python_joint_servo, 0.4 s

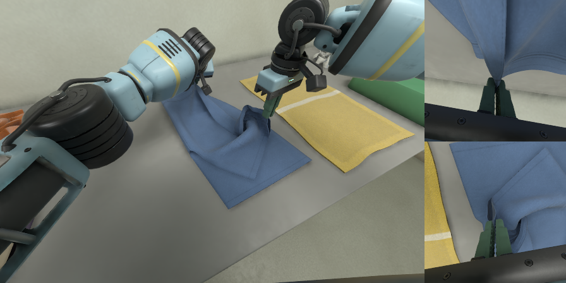R joints 137 35 -91 91 -81 94 -155, 569 -176 103, 3 2 -100, -52 85 0, 5. L joints 124 -9 -83 28 51 -65 53, 809 36 74, 65 12 -75, -18 98 0, 4. Torso joints 281. Base. Head -3 49. Camera 229 -4 379, 66 -3 -75, -5 -100 0
right.servo_j([2.384, 0.606, -1.585, 1.582, -1.414, 1.640, -2.713])
right.gripper.move(0.005)
left.servo_j([2.170, -0.159, -1.446, 0.481, 0.894, -1.138, 0.929])
left.gripper.move(0.004)
torso.move(0.281)
base.move(0.000, 0.000, 0.000)
head.move(-0.051, 0.852)

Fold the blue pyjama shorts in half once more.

right.servo_j([2.490, 0.571, -1.562, 1.640, -1.251, 1.782, -2.539])
right.gripper.move(0.006)
left.servo_j([2.226, -0.096, -1.501, 0.588, 0.960, -1.194, 0.972])
left.gripper.move(0.006)
head.move(-0.049, 0.852)
